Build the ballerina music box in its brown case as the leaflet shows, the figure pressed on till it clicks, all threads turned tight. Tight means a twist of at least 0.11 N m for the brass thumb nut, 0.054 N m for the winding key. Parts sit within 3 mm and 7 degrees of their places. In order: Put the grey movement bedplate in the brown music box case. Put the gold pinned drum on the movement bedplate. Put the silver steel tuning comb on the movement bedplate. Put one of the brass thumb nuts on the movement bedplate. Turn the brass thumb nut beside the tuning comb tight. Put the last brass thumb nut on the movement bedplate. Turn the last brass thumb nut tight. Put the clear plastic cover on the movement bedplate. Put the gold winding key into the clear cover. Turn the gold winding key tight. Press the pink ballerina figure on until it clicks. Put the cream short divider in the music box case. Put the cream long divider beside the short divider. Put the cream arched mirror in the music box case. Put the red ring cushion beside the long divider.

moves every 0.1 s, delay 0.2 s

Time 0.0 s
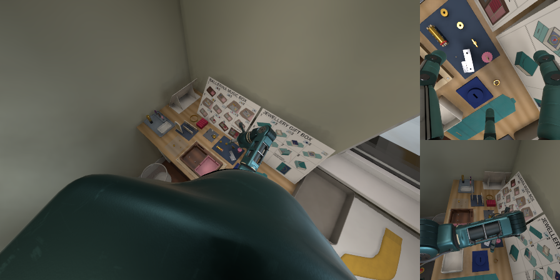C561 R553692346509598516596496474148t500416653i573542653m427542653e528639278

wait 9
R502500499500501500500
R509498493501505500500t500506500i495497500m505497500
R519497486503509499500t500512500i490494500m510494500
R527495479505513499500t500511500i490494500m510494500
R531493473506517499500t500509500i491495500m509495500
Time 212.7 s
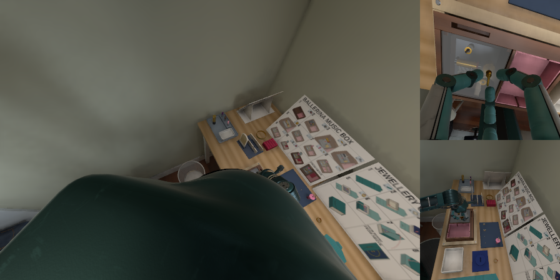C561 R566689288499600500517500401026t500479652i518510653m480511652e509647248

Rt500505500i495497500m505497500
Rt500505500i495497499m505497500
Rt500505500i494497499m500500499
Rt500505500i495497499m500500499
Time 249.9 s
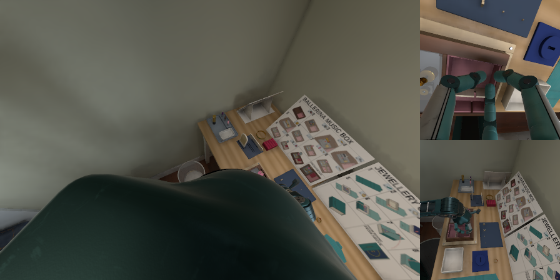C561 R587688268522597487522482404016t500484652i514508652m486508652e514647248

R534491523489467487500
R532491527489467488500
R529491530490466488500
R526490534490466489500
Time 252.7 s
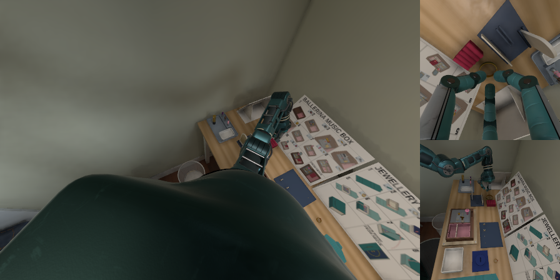C561 R583669356495599511429488570016t500484652i514508652m486508652e542616304

R493503501
R498501500499498500500
hold
hold
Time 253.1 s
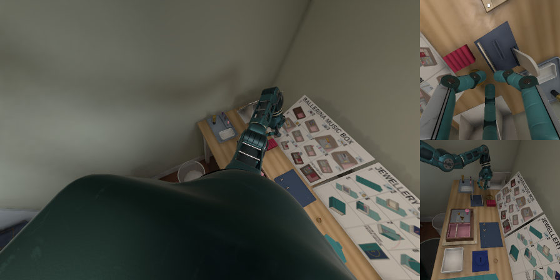C561 R578670356493600496416496553016t500484652i514508652m486508652e538612309

R501502500
R500508500e501507501
R500516500e500515501
R500523500e500520501
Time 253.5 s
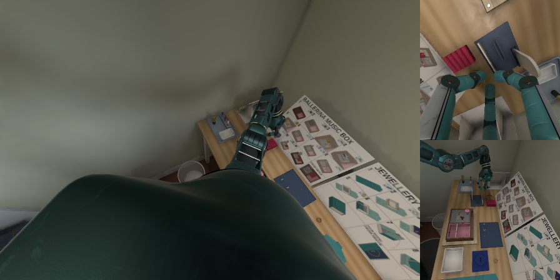C561 R578670356492600496416496554016t500484652i514508652m486508652e538612309

R500525501e500520501
R500522500500500500500e500520501
R500519500e500520500
R500520500e500520500
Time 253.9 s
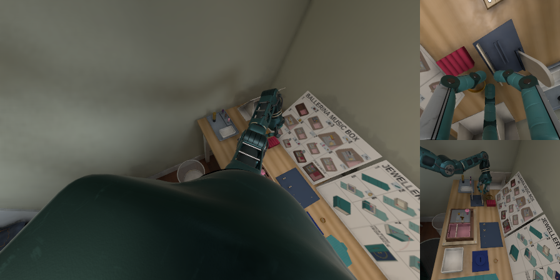C561 R578672356492600496416496554016t500484652i514508652m486508652e538611309

R500520500e500521500
R500517500e500521500
R500510500e500517500
hold
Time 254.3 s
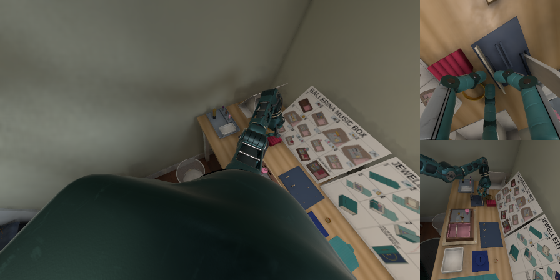C561 R578671356492600496416496554016t500484652i514508652m486508652e538611309

hold
hold
hold
R500502500t500499500i501500500m499501500
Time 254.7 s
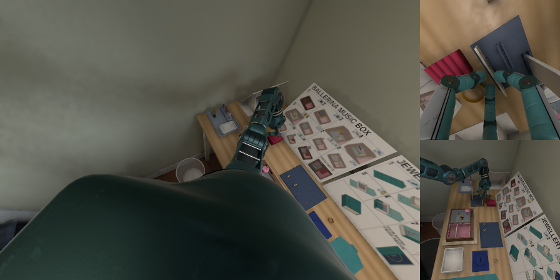C561 R578670356492600496416496554016t500484652i514508652m486508652e538612309

R500507500t500498500i501501500
R500513499
R500516499
R500515499
